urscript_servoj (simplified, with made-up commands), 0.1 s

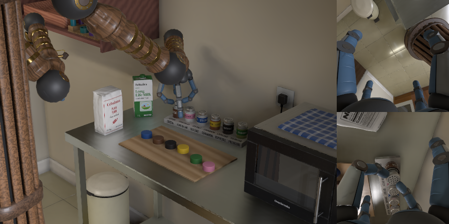R joints 24 48 -65 68 38 -91 88, 793 -166 80, 6 -5 -100, 57 -82 8, 32, tips 0 -26 162, 121 0 174, 0 25 162, -122 0 174. L joints -77 43 108 133 -43 -110 35, 439 271 162, 0 0 -100, 0 -100 0, 195, tips 0 110 179, 110 0 179, 0 -110 179, -110 0 179. Torso joints 502. Camera -1085 -1247 988, 79 47 -40, 52 -86 0
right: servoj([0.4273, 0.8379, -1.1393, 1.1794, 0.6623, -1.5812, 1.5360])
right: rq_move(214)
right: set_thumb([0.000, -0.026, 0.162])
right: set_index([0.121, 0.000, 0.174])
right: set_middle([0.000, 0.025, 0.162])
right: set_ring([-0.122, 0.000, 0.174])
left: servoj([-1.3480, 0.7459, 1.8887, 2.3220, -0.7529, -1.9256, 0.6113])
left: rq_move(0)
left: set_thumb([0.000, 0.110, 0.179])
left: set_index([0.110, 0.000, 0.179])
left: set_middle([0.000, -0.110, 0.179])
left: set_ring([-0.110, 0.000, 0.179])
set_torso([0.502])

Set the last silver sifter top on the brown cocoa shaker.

right: servoj([0.4266, 0.8291, -1.1416, 1.1714, 0.6515, -1.5644, 1.5351])
right: rq_move(233)
right: set_thumb([0.000, -0.024, 0.161])
right: set_index([0.122, 0.000, 0.174])
right: set_middle([0.000, 0.022, 0.160])
